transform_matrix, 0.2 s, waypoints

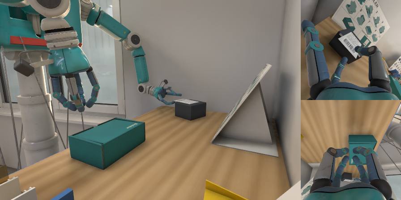R 496 -164 969, 0 21 -98, -69 71 15, 17, tips 0 -15 123, 16 0 123, 0 15 123, -16 0 123. L 464 488 865, 97 -17 -19, 19 -4 98, 30, tips 0 22 123, 93 0 111, 0 -22 123, -96 0 109. Base. Camera 829 -439 1057, -48 86 -20, 88 48 -2
right matrix: -0.727 -0.687 -0.002 0.496 -0.672 0.710 0.210 -0.164 -0.143 0.154 -0.978 0.969; gripper: 0.017; thumb: 0.000 -0.015 0.123; index: 0.016 0.000 0.123; middle: 0.000 0.015 0.123; ring: -0.016 0.000 0.123
left matrix: 0.170 0.188 0.967 0.464 0.985 -0.038 -0.166 0.488 0.005 0.982 -0.191 0.865; gripper: 0.030; thumb: 0.000 0.022 0.123; index: 0.093 0.000 0.111; middle: 0.000 -0.022 0.123; ring: -0.096 0.000 0.109
base: 0.000 0.000 0.000

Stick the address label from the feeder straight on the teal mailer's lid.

right gripper: 0.018; middle: 0.000 0.016 0.123
left matrix: 0.166 0.175 0.970 0.481 0.986 -0.032 -0.162 0.492 0.003 0.984 -0.178 0.857; gripper: 0.027; thumb: 0.000 0.021 0.122; index: 0.096 0.000 0.109; middle: 0.000 -0.019 0.122; ring: -0.096 0.000 0.108
